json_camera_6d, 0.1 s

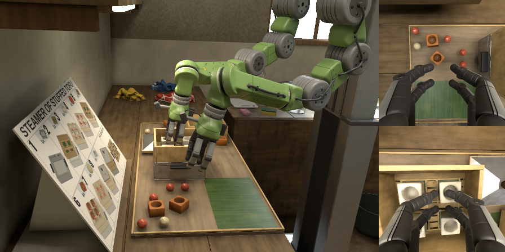R -61 49 1242, -21 89 40, -10 -43 90, 13, tips 18 -14 147, 18 14 147, -18 14 146, -18 -14 146. L 16 105 987, -33 90 29, -8 -34 94, 31, tips 18 23 146, 18 -24 146, -18 -23 147, -18 23 147. Base. Camera 1369, 4 -94 -34
{"right": {"position": [-0.061, 0.049, 1.242], "rotation": [-0.973, -0.145, -0.182, -0.103, -0.431, 0.897], "gripper": 0.013, "thumb": [0.018, -0.014, 0.147], "index": [0.018, 0.014, 0.147], "middle": [-0.018, 0.014, 0.146], "ring": [-0.018, -0.014, 0.146]}, "left": {"position": [0.016, 0.105, 0.987], "rotation": [-0.940, -0.288, -0.181, -0.077, -0.336, 0.939], "gripper": 0.031, "thumb": [0.018, 0.023, 0.146], "index": [0.018, -0.024, 0.146], "middle": [-0.018, -0.023, 0.147], "ring": [-0.018, 0.023, 0.147]}, "base": [0.000, 0.000, 0.000]}

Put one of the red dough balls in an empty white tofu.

{"right": {"position": [-0.059, 0.018, 1.243], "rotation": [-0.972, -0.148, -0.181, -0.103, -0.424, 0.900], "gripper": 0.013, "thumb": [0.018, -0.014, 0.147], "index": [0.018, 0.015, 0.147], "middle": [-0.018, 0.014, 0.146], "ring": [-0.018, -0.014, 0.146]}, "left": {"position": [0.015, 0.115, 1.007], "rotation": [-0.943, -0.318, -0.095, 0.018, -0.334, 0.942], "gripper": 0.031, "thumb": [0.018, 0.024, 0.146], "index": [0.018, -0.024, 0.146], "middle": [-0.018, -0.024, 0.146], "ring": [-0.018, 0.023, 0.147]}, "base": [0.000, 0.000, 0.000]}
